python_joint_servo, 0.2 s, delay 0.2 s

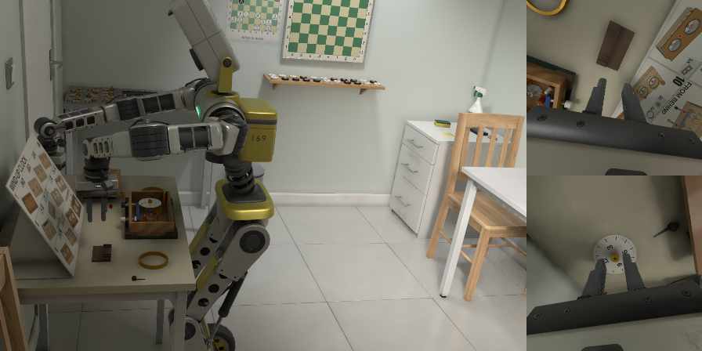R joints 71 20 -77 49 -108 82 -47, 583 -191 34, 0 0 -100, -97 26 0, 28. L joints 102 43 -118 111 -89 68 -15, 405 176 102, 0 0 -100, 99 17 0, 26. Torso joints 403. Base. Camera 330 1680 854, -24 -90 -37, -97 21 11
right.servo_j([1.236, 0.350, -1.352, 0.849, -1.877, 1.437, -0.822])
right.gripper.move(0.028)
left.servo_j([1.779, 0.754, -2.057, 1.940, -1.548, 1.194, -0.258])
left.gripper.move(0.026)
torso.move(0.403)
base.move(0.000, 0.000, 0.000)

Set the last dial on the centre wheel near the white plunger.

right.servo_j([1.211, 0.328, -1.360, 0.805, -1.884, 1.400, -0.840])
